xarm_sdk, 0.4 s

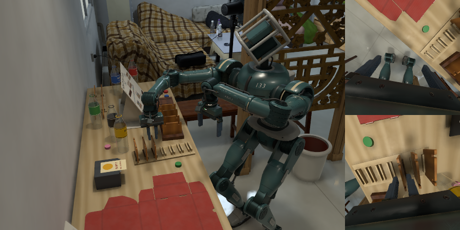R 570 -211 112, 0 0 -100, 92 -39 0, 22. L 413 26 205, 0 0 -100, 0 -100 0, 110. Base. Camera 1281 943 971, -51 -71 -48, -80 60 -4
right.set_servo_cartesian([569.5, -211.0, 112.4, -179.7, 0.0, 66.8])
right.set_gripper_position(172)
left.set_servo_cartesian([413.2, 25.6, 205.5, 180.0, 0.0, 0.1])
left.set_gripper_position(850)
base.move(0.0, 0.0, 0.0)

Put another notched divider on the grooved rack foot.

right.set_servo_cartesian([569.3, -211.5, 76.2, -179.8, 0.2, 66.5])
left.set_servo_cartesian([413.4, 25.2, 206.0, 180.0, 0.0, 0.1])
base.move(-0.1, 0.0, 0.0)
